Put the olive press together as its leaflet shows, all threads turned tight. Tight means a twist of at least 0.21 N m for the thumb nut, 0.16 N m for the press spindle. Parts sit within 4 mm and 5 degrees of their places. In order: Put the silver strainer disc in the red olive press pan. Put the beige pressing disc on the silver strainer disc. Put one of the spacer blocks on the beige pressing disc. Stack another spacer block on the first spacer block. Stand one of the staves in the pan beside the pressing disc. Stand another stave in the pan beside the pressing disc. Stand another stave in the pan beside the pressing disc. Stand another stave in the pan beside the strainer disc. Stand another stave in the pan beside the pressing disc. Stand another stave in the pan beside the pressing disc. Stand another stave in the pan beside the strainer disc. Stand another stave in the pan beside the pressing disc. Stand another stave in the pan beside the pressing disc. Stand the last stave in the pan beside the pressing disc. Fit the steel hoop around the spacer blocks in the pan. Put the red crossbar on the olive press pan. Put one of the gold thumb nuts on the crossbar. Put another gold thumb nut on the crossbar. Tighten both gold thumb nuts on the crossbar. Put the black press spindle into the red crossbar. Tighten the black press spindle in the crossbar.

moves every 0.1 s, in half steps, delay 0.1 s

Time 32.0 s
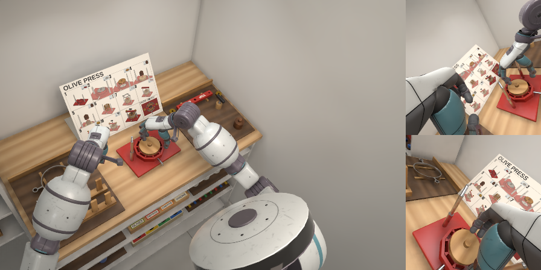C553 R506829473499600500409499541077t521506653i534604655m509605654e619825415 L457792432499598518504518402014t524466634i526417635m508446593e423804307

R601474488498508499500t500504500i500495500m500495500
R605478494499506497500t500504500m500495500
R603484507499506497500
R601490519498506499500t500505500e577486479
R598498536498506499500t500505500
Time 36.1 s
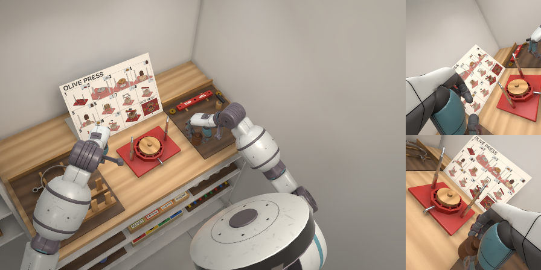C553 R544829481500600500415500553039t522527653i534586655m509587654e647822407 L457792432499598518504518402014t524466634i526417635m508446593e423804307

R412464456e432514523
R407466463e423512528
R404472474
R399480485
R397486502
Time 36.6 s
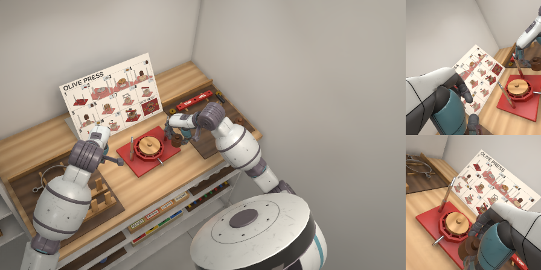C553 R520821472500600500415500553039t522527653i534586655m509587654e626824414 L457792432499598518504518402014t524466634i526417635m508446593e423804307

R399494512501500503500
R414508514
R432520512
R458534509
R480542506
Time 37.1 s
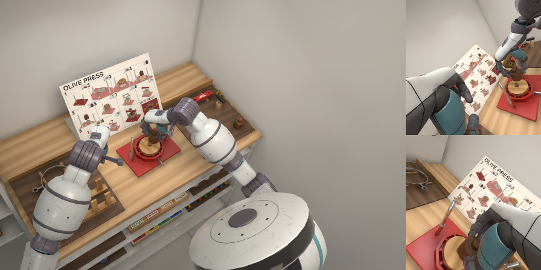C553 R498822475499600500415500553039t522527653i534586655m509587654e609824418 L457792432499598518504518402014t524466634i526417635m508446593e423804307

R496530503
hold
hold
R500502500
hold
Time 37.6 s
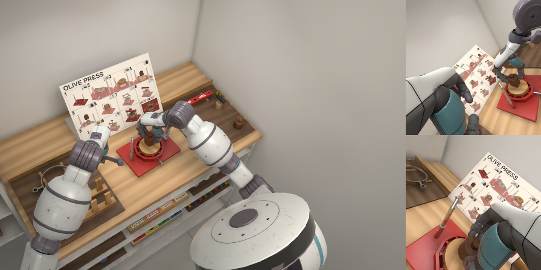C553 R497827475499600500415499553039t522527653i534586655m509587654e609825417 L457792432499598518504518402014t524466634i526417635m508446593e423804307

hold
R501510498
R501522498
R501530498498500499500
R500526500
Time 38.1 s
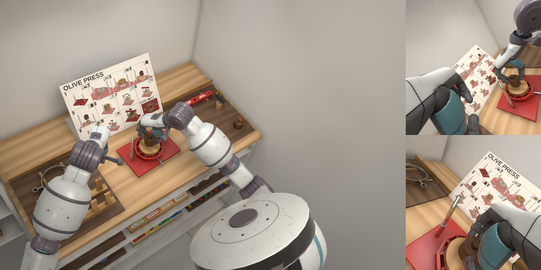C553 R497830475499600500415499553039t522527653i534586655m509587654e610826415 L457792432499598518504518402014t524466634i526417635m508446593e423804307

R500516500t502518497m499491497
hold
R500500500
hold
Rt501513497i499493498m500493498
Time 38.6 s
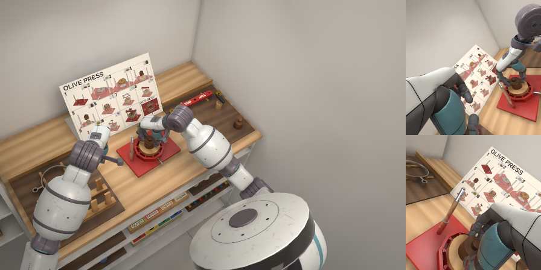C553 R497833475499600499415500553039t522527653i534587655m509586654e611827415 L457792432499598518504518402014t524466634i526417635m508446593e423804307

R500502500t500505499i500497499m500498499
R500504500t500499500i500501500m500501500
hold
Rt500499500i500501500m500501500
Ri500501500m500501500
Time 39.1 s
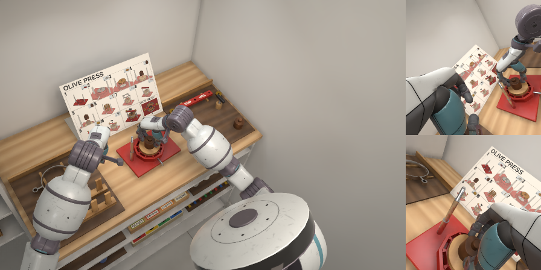C553 R497834475499600499415500553043t522524653i534588655m509588654e611827415 L457792432499598518504518402014t524466634i526417635m508446593e423804307

R500500500t500497500i500503500m500503500
R500498500t500494500i500508500m500508500
R502490501t500491500i500510500m500510500
R505468504500504500500t500494500
R513448510500506500500t500497500
R530446525500512500500
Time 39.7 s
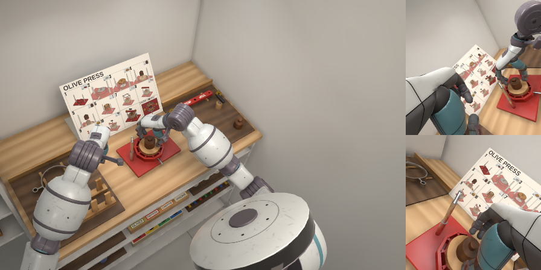C553 R498828476499600499417499555061t522517653i534599655m509599654e610825417 L457792432499598518504518402014t524466634i526417635m508446593e423804307

R552456540500518500500e516488512
R573470557500524500500t500501500
R586480565500526500500
R594488569501528498500
R596492568501528498500
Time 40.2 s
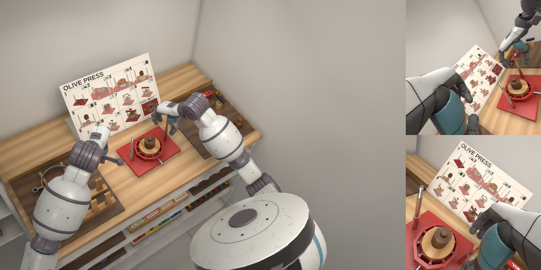C553 R517820490499600500430499571061t522517653i534599655m509599654e619822419 L457792432499598518504518402014t524466634i526417635m508446593e423804307

R596496563501528498500
R600500561501528498500
R602502555501528498500
R605504550500528500500
R607506544500528500500
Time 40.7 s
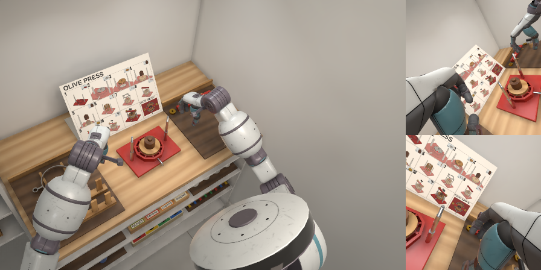C553 R543820505499600500450500587061t522517653i534599655m509599654e633820417 L457792432499598518504518402014t524466634i526417635m508446593e423804307

R609508541501526498500
R610508539501524498500e547496480
R610508534501520498500
R611510533499514497500
R611512533501508498500
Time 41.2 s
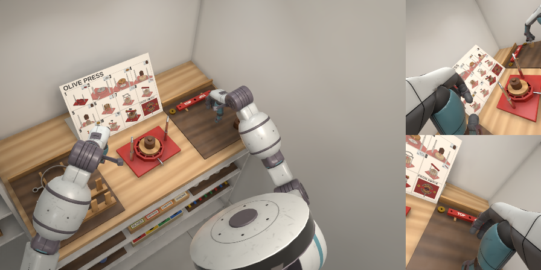C553 R572822514499600499467500595061t522517653i534599655m509599654e646818411 L457792432499598518504518402014t524466634i526417635m508446593e423804307

R611514533501504498500
R610518530
R600526527500502500500
R584534524
R554544517
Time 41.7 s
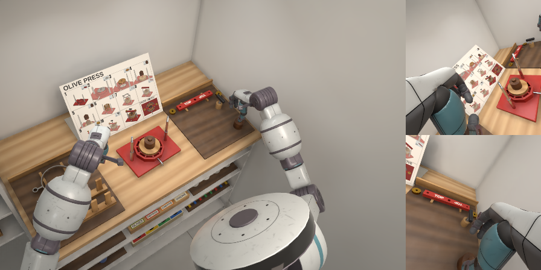C553 R598828521499600500470500595061t522517653i534599655m509599654e658816405 L457792432499598518504518402014t524466634i526417635m508446593e423804307

R526546510
R507534503
R500512500501500498500
hold
hold
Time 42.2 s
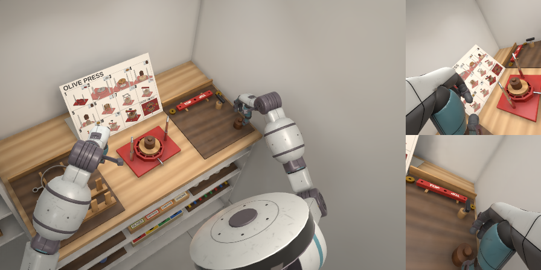C553 R602835522500600500470500595061t522517653i534599655m509599654e659817402 L457792432499598518504518402014t524466634i526417635m508446593e423804307

R502518501
R502532501t500502500i500498500m500498500
R502540501t500505500i500495500m500495500
R500534500
R500534500t500504500i500495500m500495500
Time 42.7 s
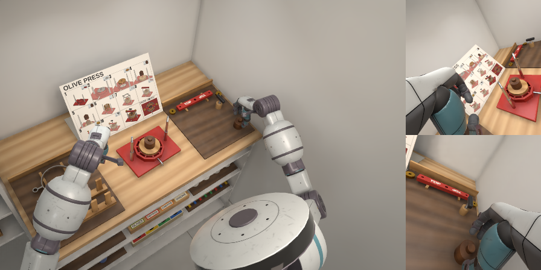C553 R602841523500600500470500595054t522521653i534595655m509595654e658819400 L457792432499598518504518402014t524466634i526417635m508446593e423804307

R498530499t500504500i500495500m500495500
R500518500i500495500m500495500
R500508500t500504500i500495500m500495500
Rt500504500i500495500m500495500
Rt500499500i500495500m500495500
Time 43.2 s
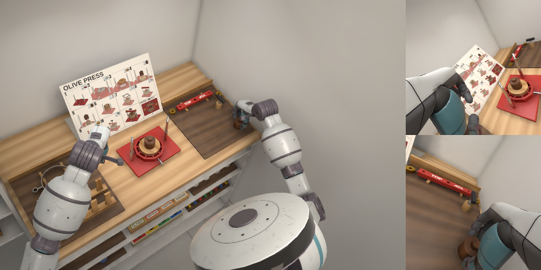C553 R602846523500600500470500595043t522525653i534588655m509588654e658820399 L457792432499598518504518402014t524466634i526417635m508446593e423804307

Rt499500500i499499500m501500500
Rt500507499i499497499m500498499
Rt501516497i499495498m500496498
Rt502520496i499492498m499493498
hold
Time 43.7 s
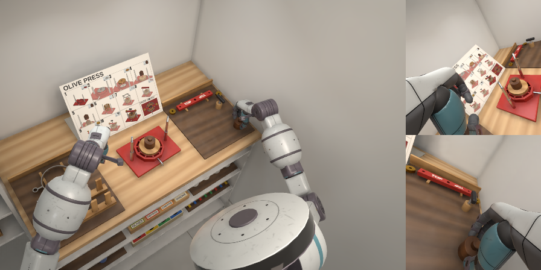C553 R602846523500600500470500595040t522527653i534587654m509587654e658820399 L457792432499598518504518402014t524466634i526417635m508446593e423804307

Ri499491499m500492498
R498494499
R495468497i499490498
R487438494t501517497
R469414485
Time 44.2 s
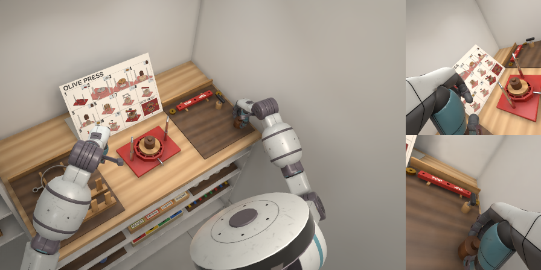C553 R601840522500600500470500595039t522527653i534587655m509587654e658819401 L457792432499598518504518402014t524466634i526417635m508446593e423804307

R449410476
R431416467
R418426463e468496531
R409440459
R403448456
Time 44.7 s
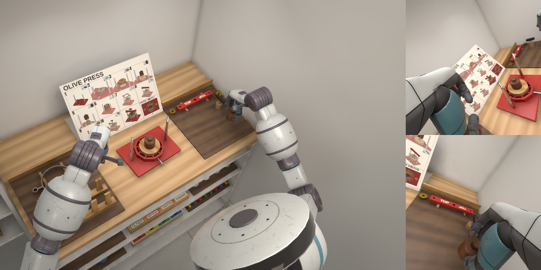C553 R583819514500600500470500595039t522527653i534587655m509586654e652817408 L457792432499598518504518402014t524466634i526417635m508446593e423804307

R402452454
R402454454
R402456455
R400456455
R402454455
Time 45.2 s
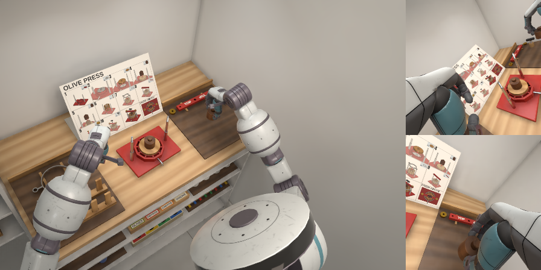C553 R557808502500600500470500595039t522527653i534587655m509586654e639817417 L457792432499598518504518402014t524466634i526417635m508446593e423804307

R402454454
R401458453
R397466451
R396476453
R394482452
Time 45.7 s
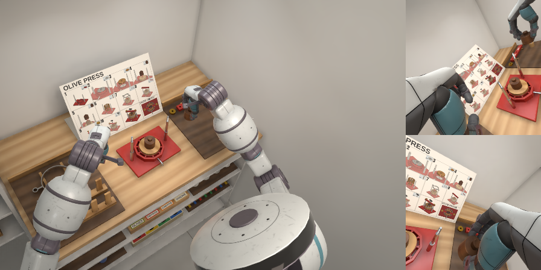C553 R531798490500600500470500595039t522527653i534587655m509586654e618816425 L457792432499598518504518402014t524466634i526417635m508446593e423804307

R394490452
R395498450
R399516452500498500500
R406536455
R428562466
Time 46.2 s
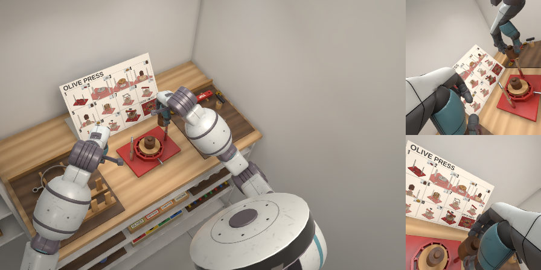C553 R504800478501600500469500595039t522527653i534587655m509586654e597817426 L457792432499598518504518402014t524466634i526417635m508446593e423804307

R449580476
R473582487
R487568494
R498540499
hold
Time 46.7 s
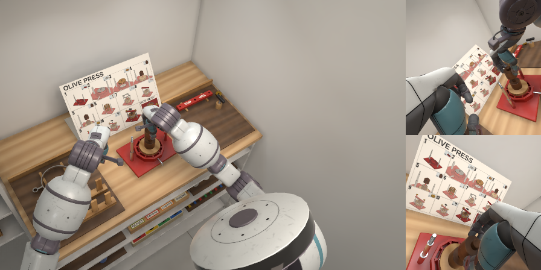C553 R497817475500600500469500595039t522527653i534587655m509586654e596824418 L457792432499598518504518402014t524466634i526417635m508446593e423804307

R500500500
hold
R501502498
R502510501
R502520501502502501500
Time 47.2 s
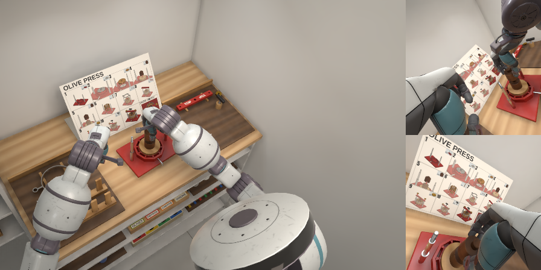C553 R497818475500600500469500595039t522527653i534587655m509586654e597825418 L457792432499598518504518402014t524466634i526417635m508446593e423804307

R500528500
R501528498
R500518500
hold
hold
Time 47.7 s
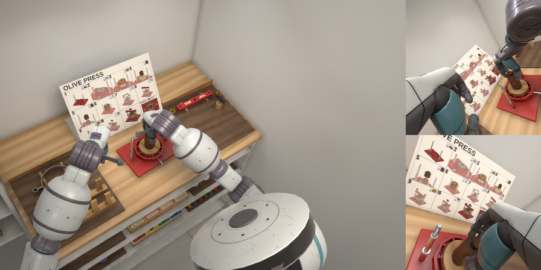C553 R497823475500600501470499595039t522527653i534587655m509586654e599827416 L457792432499598518504518402014t524466634i526417635m508446593e423804307

hold
R500502500t501513498i499494499m500494498 L494518493497514501500
R500504500t500504499i500498499m500498499 L491536487494530499500
Rt500499500i500501500m500501500 L489546481494538499500
L489544481494538499500
Ri500501500m500501500 L489544481493538501500
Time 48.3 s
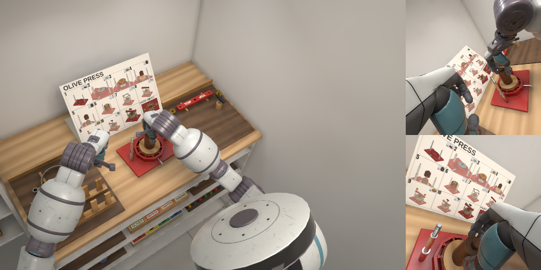C553 R497824475500600501470499595042t521525653i534588655m509588654e599827415 L455799429502599514484514402014t524466634i526417635m508446593e421804301

Rt500499500i500501500m500501500 L490544484493538501500
R500498500t500497500i500503500m500503500 L490546484493538501500
R500490500t500498500 L490546484492538503500
R504466502500494500500t500499500 L492546485492538503500
R509442504502488501500t500502500e507476528 L493546486492538503500
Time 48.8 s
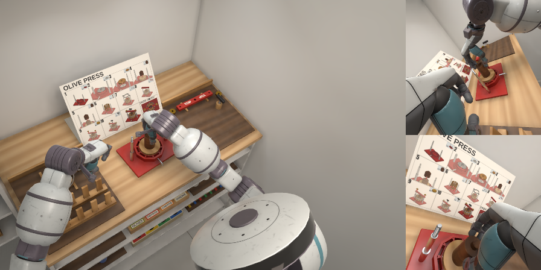C553 R497822475500600501470499595047t521523653i534591655m509591654e598826416 L453811424503600507452507413014t524466634i526417635m508446593e419802298

R524428514504478502500 L494548488494538504500
R543430522505468503500t500502500i500499500 L497548492494536504500
R562440532505462504500 L500550496494528504500
R571450536505462504500 L501546498496520503500
R578460541505462504500 L501530498
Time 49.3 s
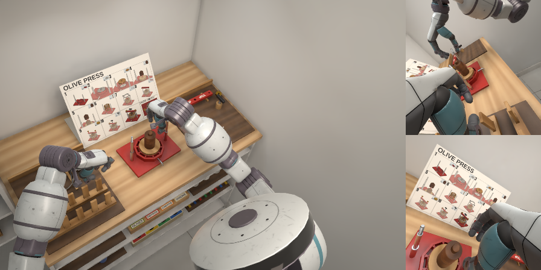C553 R507806480497600505447495585045t522525653i534591655m509591654e612818424 L451823422501600501428502431014t524466634i526417635m508446593e420803300

R580466542505462504500 L498512499
R581470543504462506500
R581476543502462505500
R582480546502462505500
R584480547502462505500
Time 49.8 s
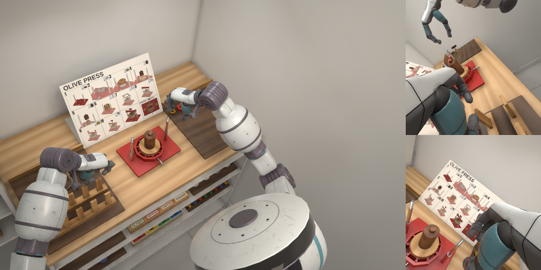C553 R527798491492599507422489561045t522525653i534590655m509591654e634811425 L451826421501600501426502433014t524466634i526417635m508446593e420803300

R582480546504462506500e558474499
R581480545503464508500e545476499
R571484538502468505500e532478502 L500500500
R558486532500474504500
R532496517499484502500
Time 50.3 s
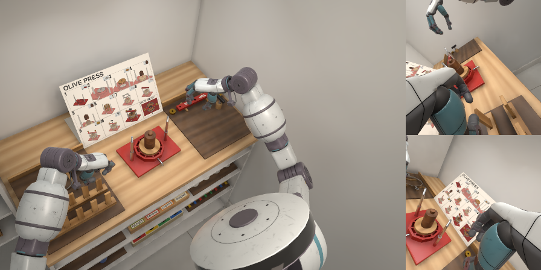C553 R547793501484599506407483533045t522525653i534590655m509591654e645805425 L451825421501600501426501432014t524466634i526417635m508446593e420803300

R512500508
L498498499500502500500
hold
R498500499 L500500500
L502502501
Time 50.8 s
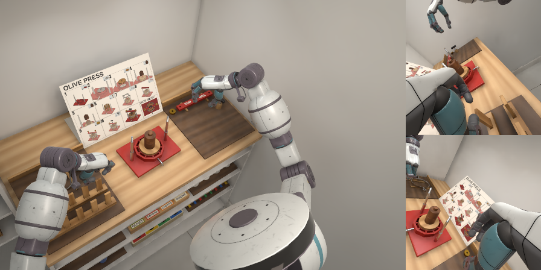C553 R549792503483598505406482529045t522525653i534590655m509591654e646804425 L451825421501600501426501433014t524466634i526417635m508446593e420803300

R500500500 L500510500
L498518499497498501500t500498499i500502500
L499522497t500495499i501505500
L500518500
L500512500i501505500
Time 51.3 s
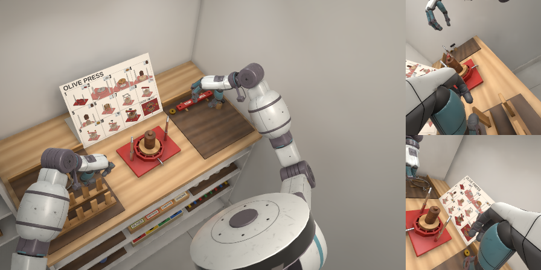C553 R549792503483598505406482529045t522525653i534590655m509591654e646804425 L451829421501600500426500432010t524463633i526420635m508446593e421804300

L500506500i500505500
Li500505500
Lt500502500i500501500m500500499
Lt500499499i500501499m500500497
Lt501497498i501503498m500501496
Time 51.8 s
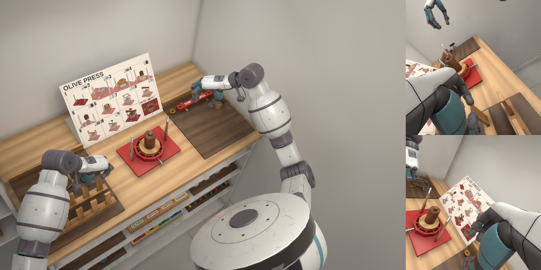C553 R549792503483598505406482529045t522525653i534590655m509591654e646804425 L451830421500600500426500432008t524463633i527424636m508446593e421804300

Lt500496498m500500496
Lt500494498i501506498m500500496
Lm500500496
Lm500500496
L500496500m500500496
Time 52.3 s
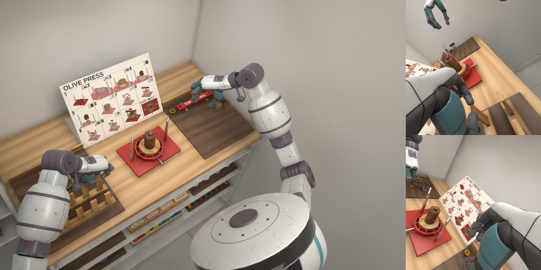C553 R549792503483598505406482529045t522525653i534590655m509591654e646804425 L451830421501600500426500432007t524463633i527424635m508446586e421804300

L500478500m500500496
L500456500
L499440502500498500500m500500496
L502434501500494500500
L505426504500482500500
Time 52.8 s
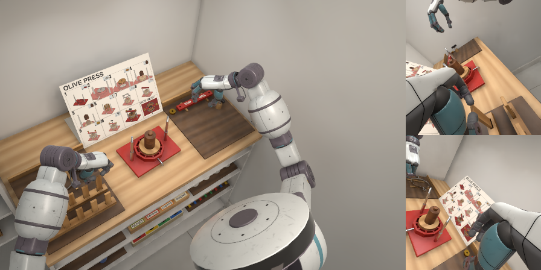C553 R549792503483598505406482529045t522525653i534590655m509591654e646804425 L451821421500600500427500432007t524463633i527424636m509446581e419801302

L506418510500470500500m500498498
L512418517500464500500
L516420523500464500500
L523428531500464500500
L529434541500462500500
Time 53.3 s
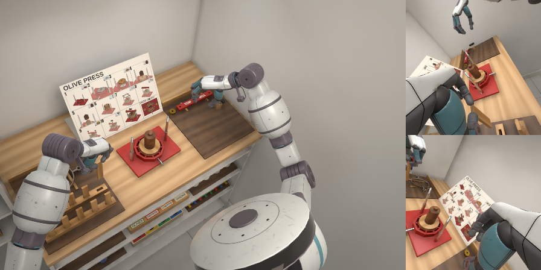C553 R549792503483598505406483529045t522525653i534590655m509591654e646804425 L454800425500600500448500414008t524463633i527424636m508444578e417794308

L539444549500462500500
L542450555500462500500
L544460561502462501500
L546466562502462501500
L549468565502462501500
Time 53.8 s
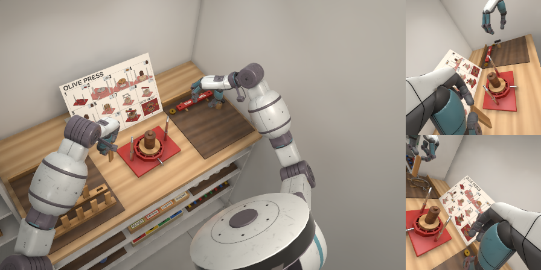C553 R549792503483598505406483529045t522525653i534590655m509591654e646804425 L464787439501600500481500402008t524463633i527424636m508444578e422790325

L549470565500462500500
L551476566500462500500
L552482567502464501500
L554490568502464501500e544472576
L554494568501462503500e530448572
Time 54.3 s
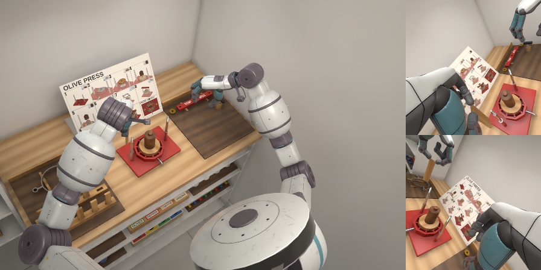C553 R549792503483598505406483529045t522525653i534590655m509591654e646804425 L477781456502600500514500401008t524463633i527424636m508444578e433785346

L555498566501462503500e521428568
L556502564502462501500e522422566
L554510563502462501500e535434565
L552518562500462500500e555462566
L549534556500464500500e567492560
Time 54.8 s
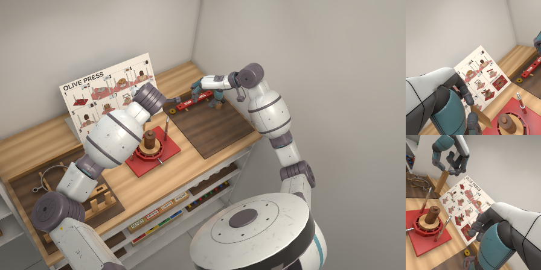C553 R549792503483598505406483529045t522525653i534590655m509591654e646804425 L491782472501600501547500412008t524463633i527424636m508444578e442768364

L543546549502464501500e569510550
L533562538502462501500e565520540
L526570530502462501500e553510532
L518580522500462500500e537494524
L513582515499462502500e529480523
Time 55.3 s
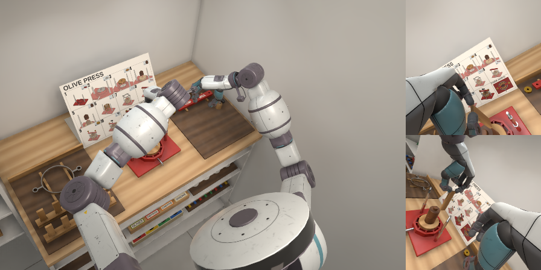C553 R549792503483598505406483529045t522525653i534590655m509591654e646804425 L501796483501600501574500433008t524462633i527424636m508444578e457770374

L508584511501462503500e525478521
L509586509502464501500e525482521
L505578504500472500500e520480518
L503560504500482500500e514476513
L499534502e506482507
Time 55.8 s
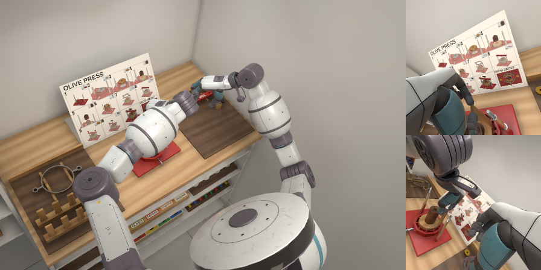C553 R549792503483598505406483529045t522525653i534590655m509591654e646804425 L503817486500600501591501458008t524463633i527424636m508444578e463764379

L500512500
hold
hold
L497508501500498500500
L496518500502498501500
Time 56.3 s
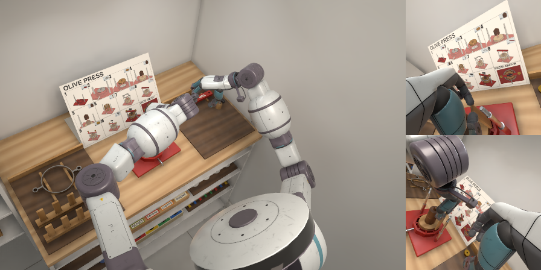C553 R549792503483598505406482529045t522525653i534590655m509591654e646804425 L503820486500600501591501459008t524463633i527424636m508444578e464764379

L496520498
L498514499
L499506502
L500504500
hold
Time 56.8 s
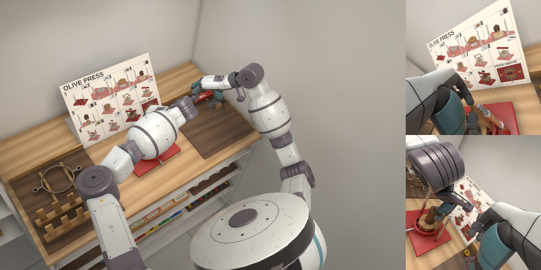C553 R549792503483598505406482529045t522525653i534590655m509591654e646804425 L502824486499600502592501460008t524463633i527424636m508444578e464766379

L500500500
L500502500
L500510500
L500522500t501496499i501505497
L500524500t500499500i500502499
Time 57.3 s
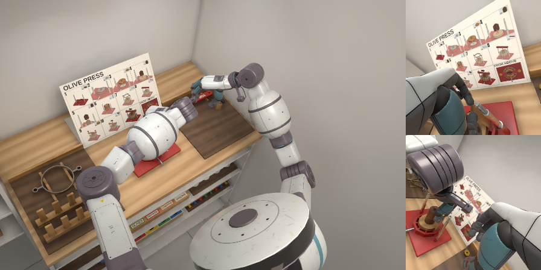C553 R549792503483598505406482529045t522525653i534590655m509591654e646804425 L502826486499600502592501460008t524463633i527424636m508444578e464767379

L500520500t500501500i500499500
L500510500
Li500498500
Lt500502500i500498500
Lt500504500i499496500m500501502
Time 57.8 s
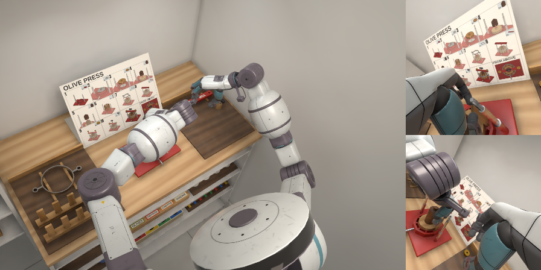C553 R549792503483598505406482529045t522525653i534590655m509591654e646804425 L502829486499600502592501460010t524464633i526423636m508444578e464768378

L500498500t500504500i499494500m500501507
L500492500t500502501
L499470497500508500500i500498500m500500507e485478499
L497450492500516500500m500500507e469468492
L490442480500526500500m500500507e446466479
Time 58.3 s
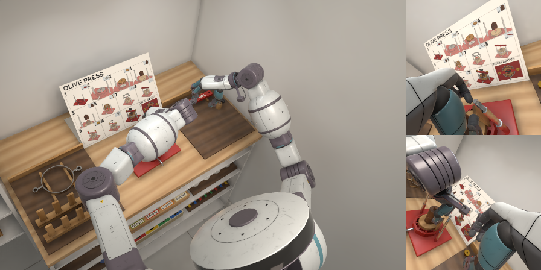C553 R549792503483598505406482529045t522525653i534590655m509591654e646804425 L502823485499600502589502455015t524467634i526417636m508445587e461765378

L484450468498532499500m500501505
L476458458498536499500
L474462452498536499500m500500501
L474470448499536497500
L476478444499538497500e421486438
